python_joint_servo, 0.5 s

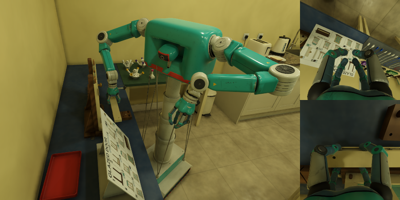R joints 41 62 -91 110 50 -55 54, 285 -326 824, -1 -1 -100, 96 29 -1, 63, tips 0 -37 122, 37 0 122, 0 39 123, -39 0 123. L joints 49 80 -58 129 70 -65 12, 402 302 1075, 30 -15 -94, -59 75 -30, 19, tips 0 16 123, 17 0 123, 0 -16 123, -17 0 123. Torso joints 613. Base. Camera 940 606 1585, -63 -55 -55, -69 72 7
right.servo_j([0.724, 1.091, -1.593, 1.920, 0.867, -0.955, 0.936])
right.gripper.move(0.063)
right.move_thumb(0.000, -0.037, 0.122)
right.move_index(0.037, 0.000, 0.122)
right.move_middle(0.000, 0.039, 0.123)
right.move_ring(-0.039, 0.000, 0.123)
left.servo_j([0.855, 1.399, -1.014, 2.246, 1.222, -1.142, 0.218])
left.gripper.move(0.019)
left.move_thumb(0.000, 0.016, 0.123)
left.move_index(0.017, 0.000, 0.123)
left.move_middle(0.000, -0.016, 0.123)
left.move_ring(-0.017, 0.000, 0.123)
torso.move(0.613)
base.move(0.000, 0.000, 0.000)

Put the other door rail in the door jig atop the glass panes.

right.servo_j([0.708, 1.139, -1.583, 2.019, 0.720, -0.938, 0.952])
right.gripper.move(0.048)
right.move_thumb(0.000, -0.012, 0.113)
right.move_index(0.001, 0.000, 0.107)
right.move_middle(0.000, 0.000, 0.107)
right.move_ring(0.000, 0.000, 0.106)
left.servo_j([0.890, 1.341, -1.004, 2.188, 1.333, -1.185, 0.261])
left.gripper.move(0.045)
left.move_thumb(0.000, 0.029, 0.123)
left.move_index(0.030, 0.000, 0.123)
left.move_middle(0.000, -0.029, 0.123)
left.move_ring(-0.030, 0.000, 0.123)
